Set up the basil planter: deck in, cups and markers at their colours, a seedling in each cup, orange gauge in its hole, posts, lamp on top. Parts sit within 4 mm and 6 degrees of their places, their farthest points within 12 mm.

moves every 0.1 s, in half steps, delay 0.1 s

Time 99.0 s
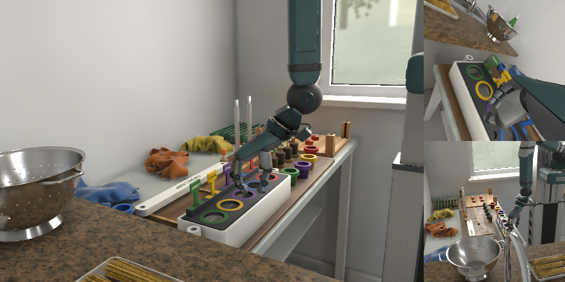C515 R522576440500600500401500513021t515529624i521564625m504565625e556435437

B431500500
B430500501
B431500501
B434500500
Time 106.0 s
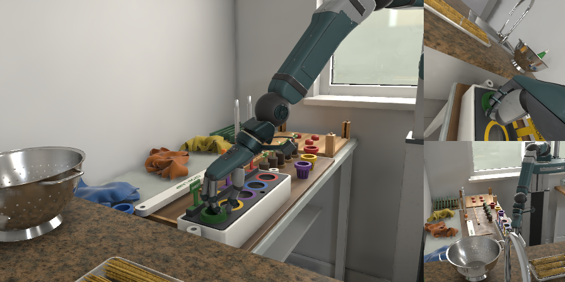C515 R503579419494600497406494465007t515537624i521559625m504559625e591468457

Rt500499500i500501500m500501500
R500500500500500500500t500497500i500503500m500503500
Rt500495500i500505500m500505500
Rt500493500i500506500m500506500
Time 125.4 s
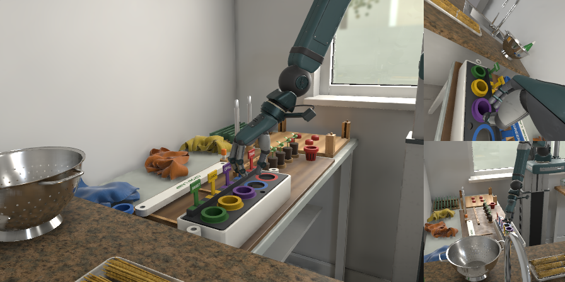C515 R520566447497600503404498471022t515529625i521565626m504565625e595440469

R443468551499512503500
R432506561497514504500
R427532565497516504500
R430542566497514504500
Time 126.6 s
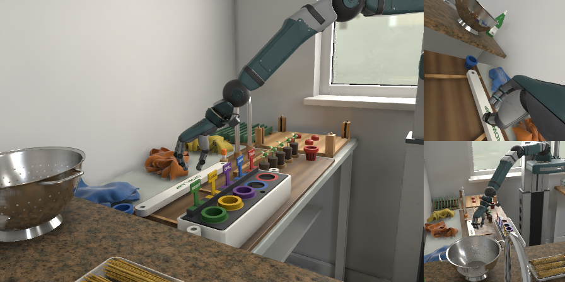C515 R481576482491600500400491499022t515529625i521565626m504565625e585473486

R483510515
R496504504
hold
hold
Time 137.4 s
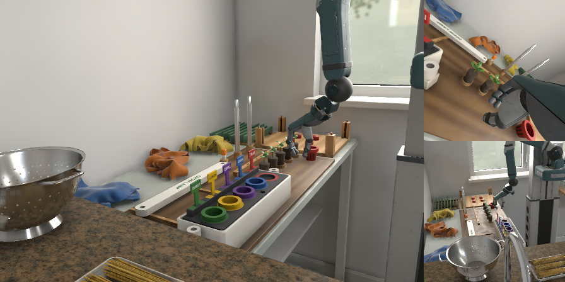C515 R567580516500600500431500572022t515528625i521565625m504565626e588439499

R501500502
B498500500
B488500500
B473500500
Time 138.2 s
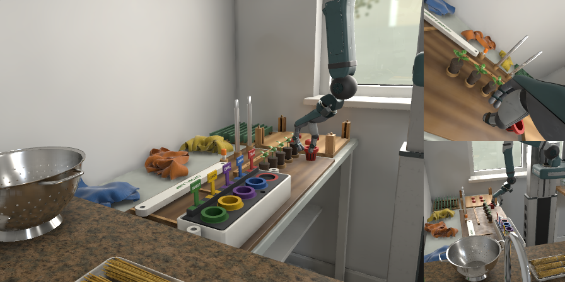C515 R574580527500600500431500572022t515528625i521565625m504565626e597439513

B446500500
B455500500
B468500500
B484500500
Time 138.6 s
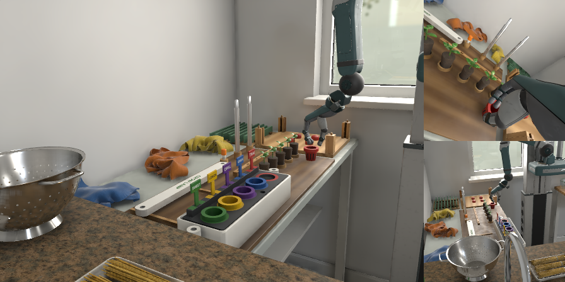C515 R589580548500600500431500572022t515528625i521565625m504565626e610439531

hold
hold
hold
hold
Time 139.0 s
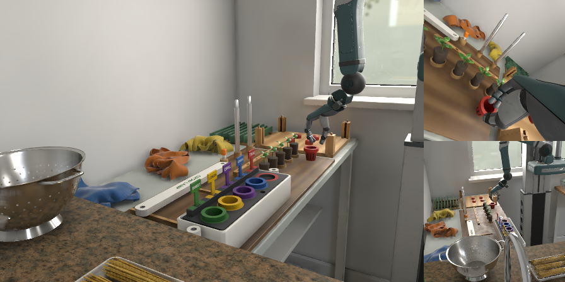C515 R591580551500600500431500572022t515528625i521565625m504565626e612439535

hold
hold
R500512504500502500500
R501524511
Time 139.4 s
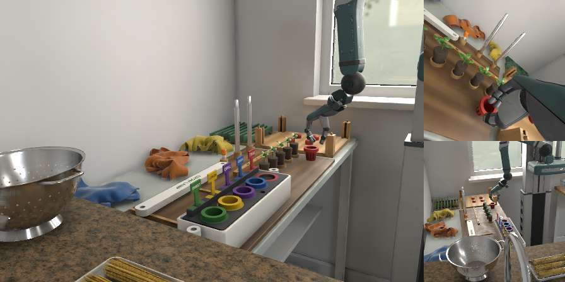C515 R591580551500600500431500572022t515528625i521565625m504565626e612439535

R500530509
R499528503t500506500i500495500m500494500
R500524500
R500520500t500506500i500494500m500494500
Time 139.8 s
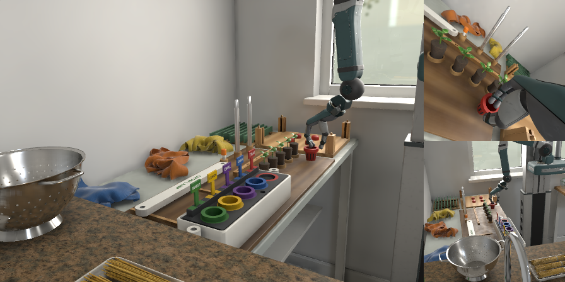C515 R591585553500600500432500573020t515529625i521564626m504564626e611444537

R500512500t500506500i500494500m500494500
Rt500506500i500494500m500494500
R500500500t500502499i500497499m500499499
Rt501506498i499497499m500499499
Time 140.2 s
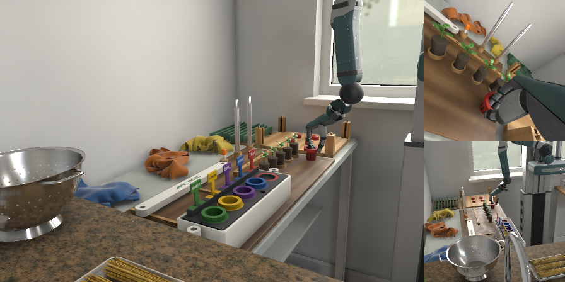C515 R591588553500600500432500573008t515534625i522558626m504557626e610447538

Rt501511496i499496498m500498498
hold
R500496500i500494498m500496498
R498476496
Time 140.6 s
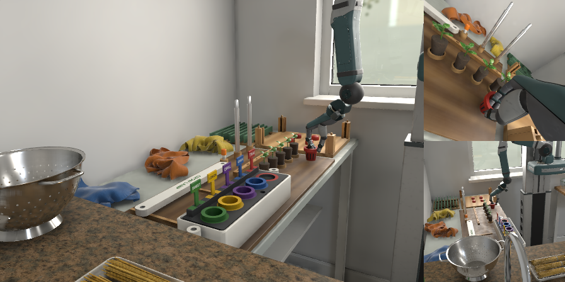C515 R591588553500600500432500573006t515536624i521557626m504558626e610447538

R493456490500496500500
R477450462500488500500
R459454435500480500500
R445466416500472500500
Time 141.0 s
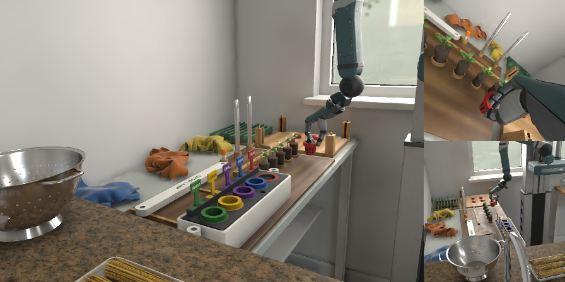C515 R589581550500600500429500570006t515536624i521557626m504557625e610440533

R439476410500470500500
R438482406500470500500
R437482404498470501500
R436482402498470501500
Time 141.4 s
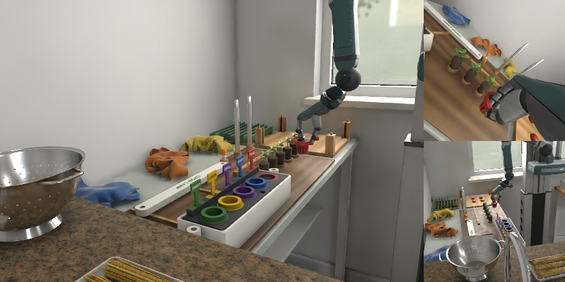C515 R577575532500600501416500554006t515536624i521557626m504557625e603434519

R438482401500470500500
R438482401500470500500
R438482401500470500500
R438480401498472501500
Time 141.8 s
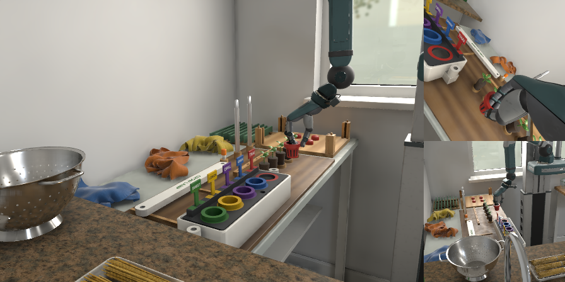C515 R564571512500600500406500534006t515536624i521557626m504557625e598430504

R436480402498474501500
R439482403498474501500
R439482403500474500500
R440486407500476500500
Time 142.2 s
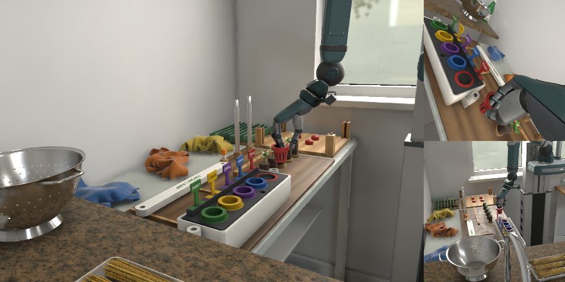C515 R551567492500600500401500514006t515536624i521557626m504557625e596428490

R446494413498480501500
R462510436498488501500
R479522461498492501500
R491518482
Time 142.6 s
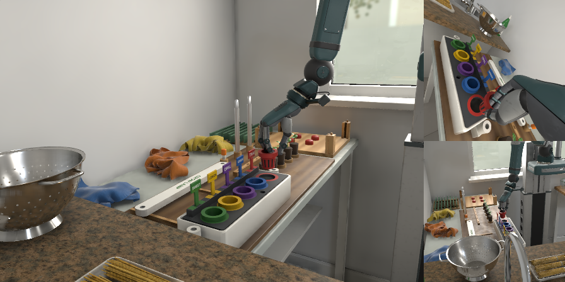C515 R541565477500600500400500501006t515536624i521557626m504557625e594429480

hold
hold
hold
R503514496498500505500
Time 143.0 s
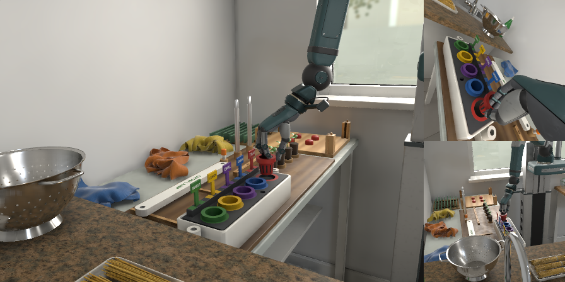C515 R539568474500600500400500498006t515536624i521557626m504557625e593431478

R504528491498500510500t500508498
R504540494
R501544497
R500538500
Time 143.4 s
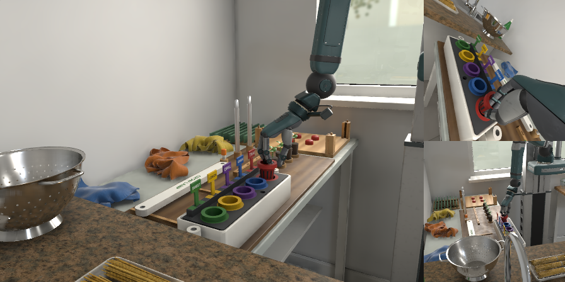C515 R539573472496600499400496498006t515536625i521557626m504557625e590436478

R502528499
hold
R502504499
hold
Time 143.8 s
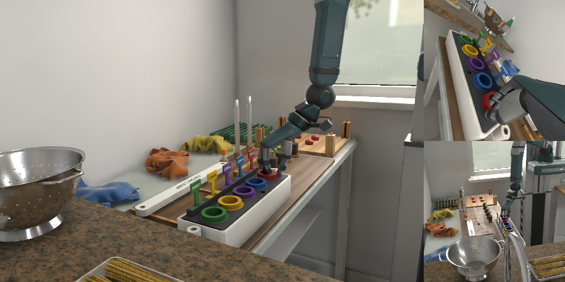C515 R539579472496600499400496498006t515536625i521557626m504557625e587441477

hold
Rt500504499i500497499m500498500
Rt500501500i500499500m500499500
Rt500498500i500502500m500502500
Rt500496500i500504500m500504499
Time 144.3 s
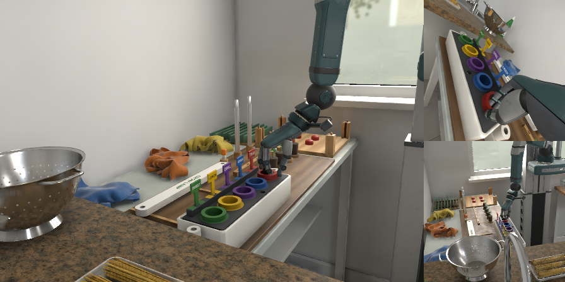C515 R539579472495600499400495498007t515535625i521557626m504558626e587442477

Rt500492499i500508499m500508499
Rt500491500i500508500m500508500
Rt500492500i500505500m500504500
Rt501494500i500501500m500500501
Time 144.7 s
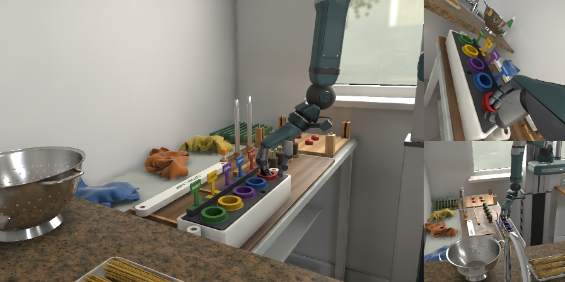C515 R539579472496600499400496498019t515531624i521564625m504565625e587442477

Rm500498500
Rm500499500
R500488500t500498501
R500466500t500499501
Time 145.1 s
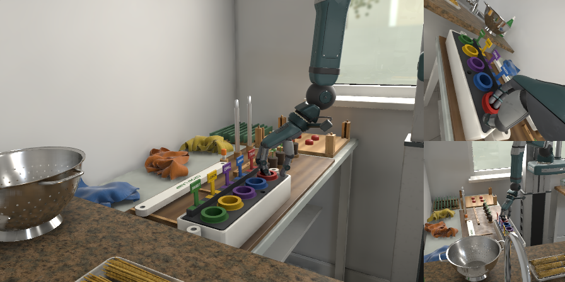C515 R539579472496600499400496498024t515526624i521565625m504565626e587442477

R499438507t500491500i500510500m500510500
R498416519503502501500t500493500
R499426543506502499500
R497464575510504497500
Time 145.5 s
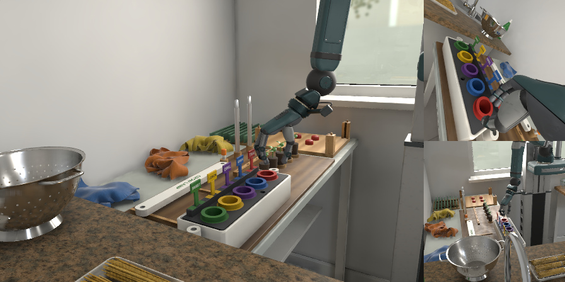C515 R539568474495600500400495499038t515520624i521572625m504572625e593431478

R495502598513504496500m500501500
R494526606513504496500
R495534603514504497500
R498536599514504497500
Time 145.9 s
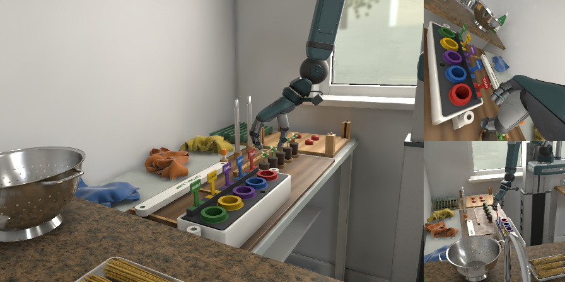C515 R538565492498600508400498501042t515518624i521575625m504575625e595429488

R498530586512502496500
R498522563507502496500
R500512540505502497500
hold
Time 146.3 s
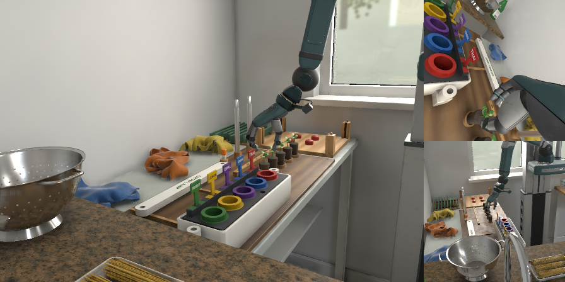C515 R538572510501599516400500503043t515518624i521575625m504575625e592435497

hold
hold
R500522500501500502500
R502544499
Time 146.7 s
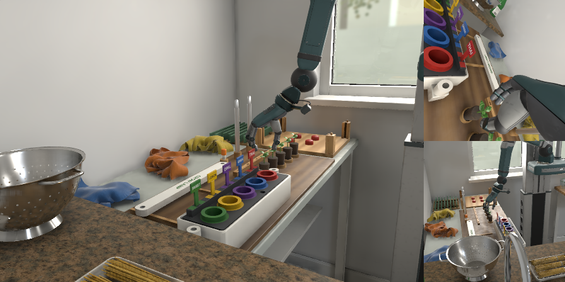C515 R538572512501598517400500504043t515518624i521575625m504575625e592436499

R500554500
R500552500t500506500i500495500m500495500
R500542500
R502530499i500495500m500495500
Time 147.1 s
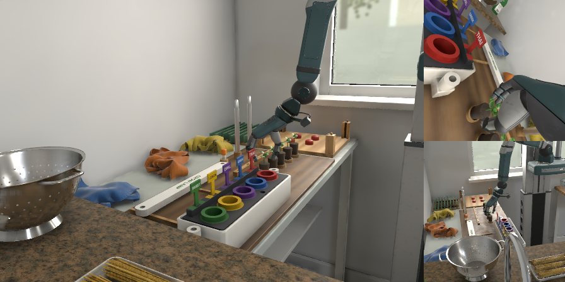C515 R538583512501598517400500504041t515519624i521574625m504574626e588445500

R500516500t500504500i500495500m500494500
Rt500504500i500495500m500495500
Rt500504500i500495500m500494500
Rt500502499i500499499m500499499
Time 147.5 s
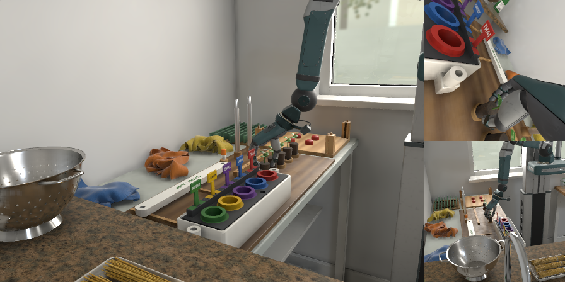C515 R538587512500598518400500504029t515524625i521568625m504567626e587449500

Rt500506499i499498499m500499499
hold
R500496500t500506499i500497500m500498500
R500480500
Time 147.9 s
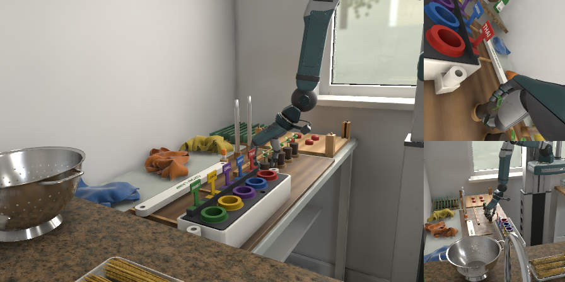C515 R538587512500598518400500504028t515525624i521568625m504567625e587449500

R499458498
R501434493
R499418485500496500500
R497420463500492500500
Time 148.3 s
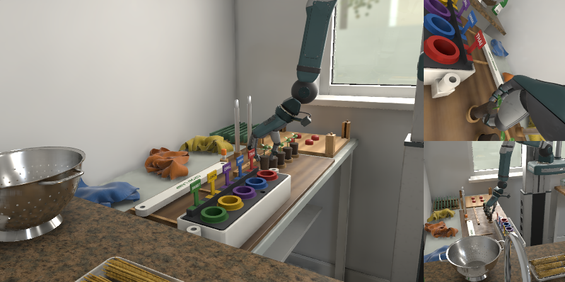C515 R538579512500598517400499503026t515526624i521567626m504567626e590441499

R496430442500488500500
R492450421500482500500
R490470409500480500500t500505499i500496499m500497499
R492482403499478498500
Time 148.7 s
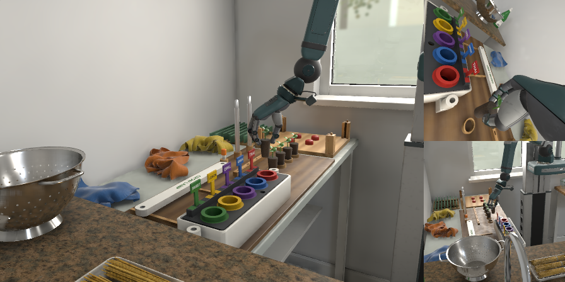C515 R537564500498598518400499494026t515526624i521567625m504566626e595429491

R491486402499478498500
R491492406500480500500
R491500415498482501500
R495514440498488501500
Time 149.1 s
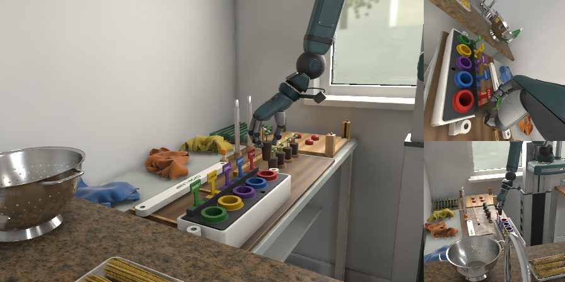C515 R535561481496598518402500479025t515526624i522566625m504566626e596426481

R498522465500494500500
R499518485
hold
R501500497500500500500
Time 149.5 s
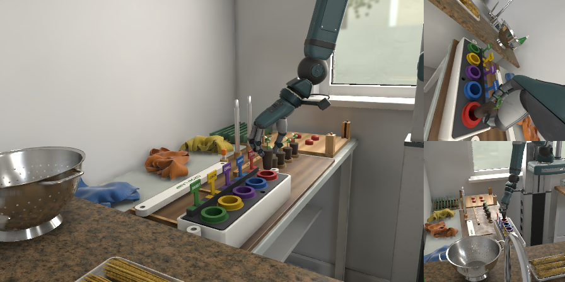C515 R534564473495598517404500473025t515526624i522566625m504566626e594429476

hold
hold
hold
R498518501
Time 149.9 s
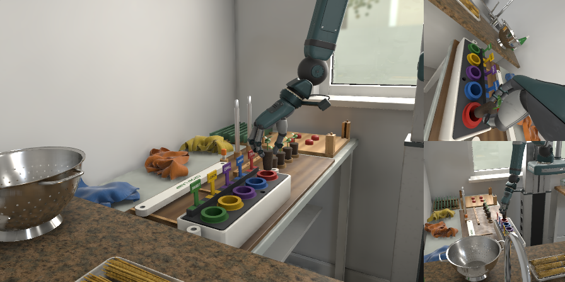C515 R534564472495598517404500473025t515526624i522566625m504566626e594429476

R498538501501500497500
R498548501
R498546501
R500536500
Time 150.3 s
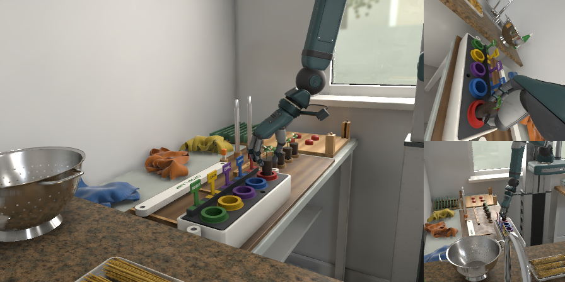C515 R534572472496598517404501473025t515526624i522566625m504565626e591434476

R500526500
R500514500
hold
hold
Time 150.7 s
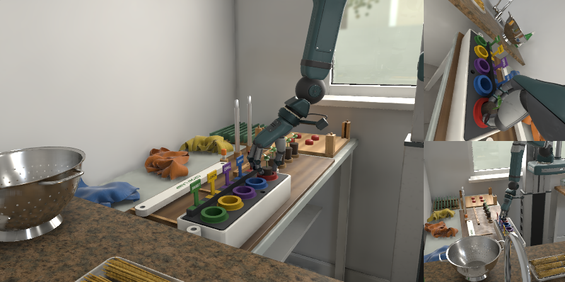C515 R534577472496598517404501473025t515526624i522566625m504565625e588439476

Rt500504499i499498499
Rt500501500i500499500m500499500
Rt500499500i500501500m500501500
Rt500497500i501503500m500504500
Rt500495500i500506500m500506500
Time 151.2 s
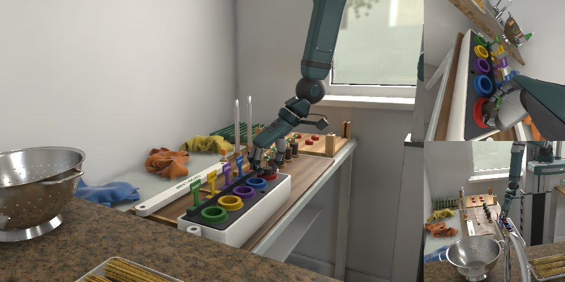C515 R534577472496598517404501473026t515525624i521566625m504566626e588439476

Rt500493500i500508500m500508500
Rt500496500i500509501
Ri500507501
Ri500502500
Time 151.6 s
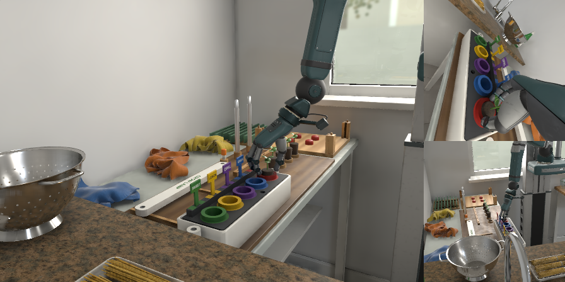C515 R534577472496598517404501473038t515520624i521572625m504572626e588439476

Ri500498500
R500496500
R500478500
R502456499
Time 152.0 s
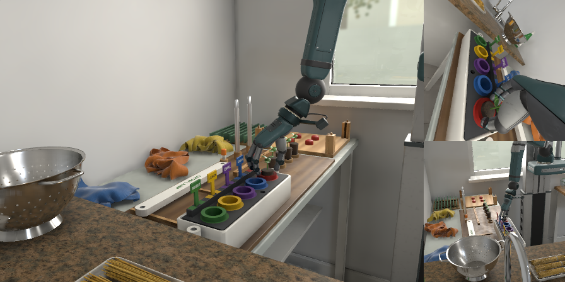C515 R534576472496598517404501473041t515519624i522575626m504575626e588439476

R503430501
R502416508500502500500t500499500i500501500m500501500
R508436538497512499500
R517470570497520499500
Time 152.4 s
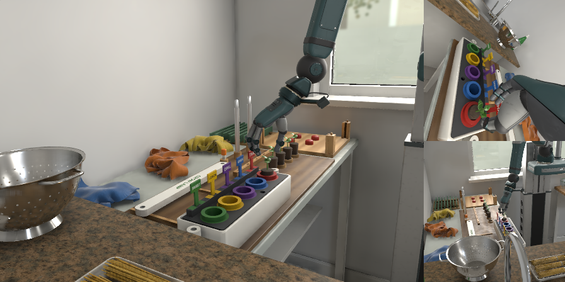C515 R534563473496598517404500473041t515519624i522574626m504575626e595428477

R522502590496526500500
R522522598496528500500
R525530599496528500500
R523530600496528500500
